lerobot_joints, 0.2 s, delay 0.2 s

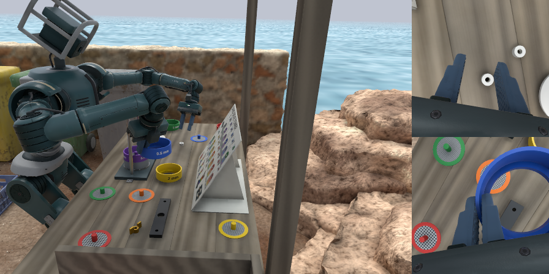R joints 100 62 -88 93 -55 105 -96, 404 -285 217, -33 36 -87, 73 68 0, 6. L joints 87 54 -91 82 -61 83 -86, 481 242 105, -19 -47 -86, -93 37 1, 35. Torso joints 301. Base. Camera 645 -1167 613, -4 93 -37, 100 5 2
{"right_j1.pos": 99.6, "right_j2.pos": 62.2, "right_j3.pos": -88.1, "right_j4.pos": 92.6, "right_j5.pos": -55.4, "right_j6.pos": 104.7, "right_j7.pos": -95.5, "right_grip.pos": 5, "left_j1.pos": 86.8, "left_j2.pos": 53.7, "left_j3.pos": -91.2, "left_j4.pos": 82.5, "left_j5.pos": -60.7, "left_j6.pos": 83.3, "left_j7.pos": -85.6, "left_grip.pos": 32, "t1.pos": 301.2, "forward.pos": 0.0, "left.pos": 0.0, "turn_left.pos": 0.0}

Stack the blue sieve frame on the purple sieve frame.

{"right_j1.pos": 98.2, "right_j2.pos": 39.6, "right_j3.pos": -90.0, "right_j4.pos": 86.2, "right_j5.pos": -56.4, "right_j6.pos": 107.8, "right_j7.pos": -111.6, "right_grip.pos": 0, "left_j1.pos": 83.4, "left_j2.pos": 55.9, "left_j3.pos": -90.6, "left_j4.pos": 65.5, "left_j5.pos": -60.5, "left_j6.pos": 81.3, "left_j7.pos": -88.5, "left_grip.pos": 32, "t1.pos": 300.9, "forward.pos": -0.1, "left.pos": 0.0, "turn_left.pos": 0.0}
